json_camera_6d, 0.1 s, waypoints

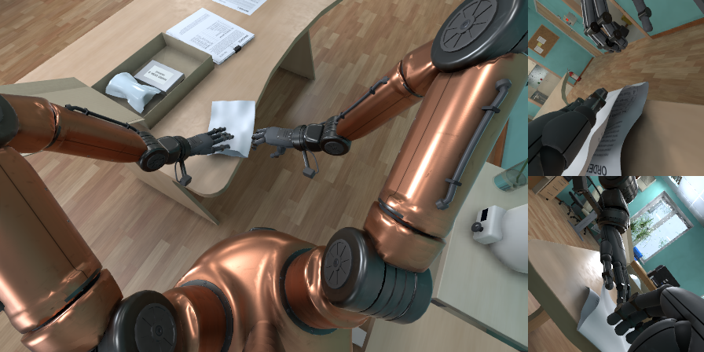R 1 -71 699, -37 30 88, -87 -43 -23, 43, tips 12 11 104, 18 67 105, 3 67 106, -10 68 102. L -156 -60 738, 12 32 94, -70 70 -15, 20, tips 46 -87 62, 23 -120 81, 3 -120 94, -15 -122 81. Camera 1400, 0 -44 -90
{"right": {"position": [0.001, -0.071, 0.699], "rotation": [-0.314, 0.851, -0.421, -0.872, -0.433, -0.226], "gripper": 0.043, "thumb": [0.012, 0.011, 0.104], "index": [0.018, 0.067, 0.105], "middle": [0.003, 0.067, 0.106], "ring": [-0.010, 0.068, 0.102]}, "left": {"position": [-0.156, -0.060, 0.738], "rotation": [0.707, 0.636, -0.310, -0.697, 0.701, -0.149], "gripper": 0.020, "thumb": [0.046, -0.087, 0.062], "index": [0.023, -0.120, 0.081], "middle": [0.003, -0.120, 0.094], "ring": [-0.015, -0.122, 0.081]}}

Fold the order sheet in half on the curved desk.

{"right": {"position": [0.001, -0.071, 0.699], "rotation": [-0.314, 0.851, -0.421, -0.872, -0.434, -0.226], "gripper": 0.043, "thumb": [0.012, 0.012, 0.104], "index": [0.018, 0.067, 0.106], "middle": [0.003, 0.067, 0.106], "ring": [-0.010, 0.068, 0.102]}, "left": {"position": [-0.155, -0.115, 0.745], "rotation": [0.715, 0.628, -0.306, -0.689, 0.708, -0.156], "gripper": 0.024, "thumb": [0.046, -0.087, 0.062], "index": [0.023, -0.120, 0.081], "middle": [0.003, -0.129, 0.086], "ring": [-0.014, -0.122, 0.082]}}
